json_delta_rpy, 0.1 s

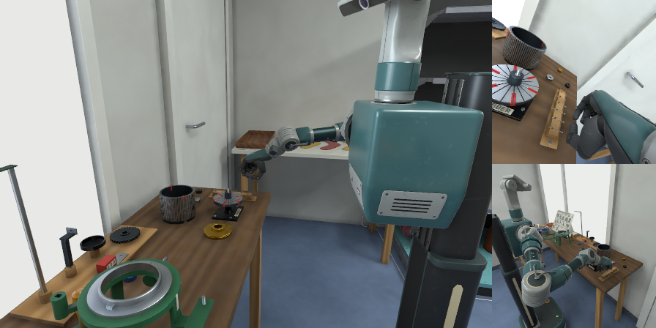R 401 -433 82, 19 -5 -98, 96 -21 20, 0, tips 18 36 106, 19 57 107, 6 43 74, -10 40 66, -21 39 59. Base. Camera 236 613 469, 16 -94 -29, -99 -17 0

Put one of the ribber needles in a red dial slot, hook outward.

{"arm": {"position": {"x": -0.5, "y": 0.0, "z": -9.6}}}
